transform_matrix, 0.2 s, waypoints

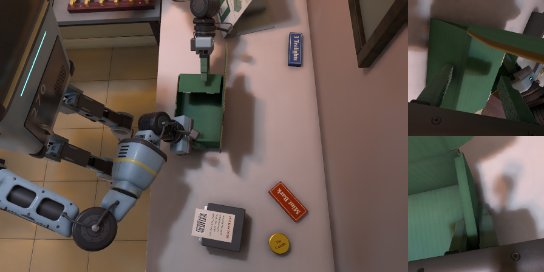R 515 -28 27, 54 7 -84, 13 -99 0, 9. L 492 183 97, 9 -76 -65, 9 -64 76, 63. Base. Camera 660 -291 1005, -14 28 -95, 98 19 -9
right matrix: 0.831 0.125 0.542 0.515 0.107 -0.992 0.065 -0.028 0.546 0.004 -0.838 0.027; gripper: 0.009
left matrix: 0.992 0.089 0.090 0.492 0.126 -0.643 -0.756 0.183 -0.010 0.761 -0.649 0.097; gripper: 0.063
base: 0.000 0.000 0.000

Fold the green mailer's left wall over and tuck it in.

right matrix: 0.830 0.128 0.543 0.514 0.112 -0.992 0.063 -0.027 0.547 0.009 -0.837 0.021; gripper: 0.006
left matrix: 0.969 0.014 0.245 0.490 0.148 -0.832 -0.534 0.178 0.197 0.554 -0.809 0.087; gripper: 0.051
